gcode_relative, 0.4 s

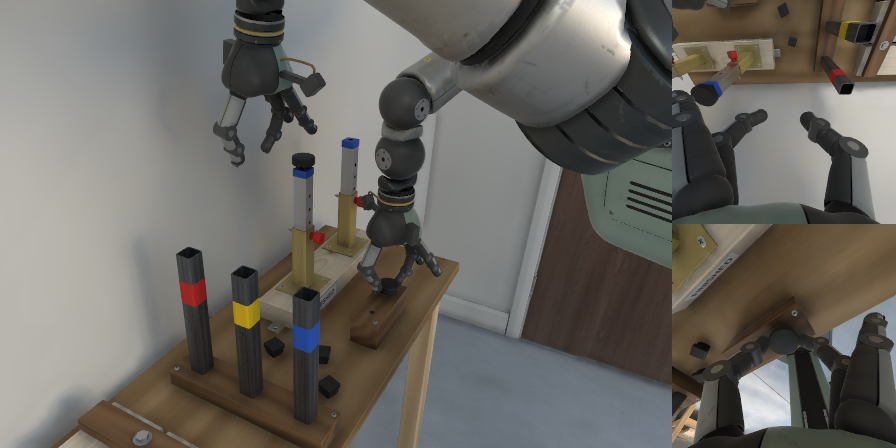R 445 47 76, 0 0 -100, -11 -99 0, 30, tips 0 -25 145, 23 91 139, 0 23 146, -23 92 138. L 510 266 343, 17 0 -99, -28 96 -4, 38, tips 0 28 145, 23 -99 132, 0 -27 146, -23 -100 131. Base. Camera -89 600 587, 69 -56 -47, -62 -79 3

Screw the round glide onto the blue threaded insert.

T1 G91 G1 X8.2 Y-3.4 Z38.0 A-0.1 B0.1 C2.0 S15.6
T1 M100 (index) 0.0 -1.2 0.3
T1 M100 (ring) 0.0 -3.6 2.9
T2 G91 G1 X0.0 Y0.0 Z0.0 A0.0 B0.0 C0.0 S38.3
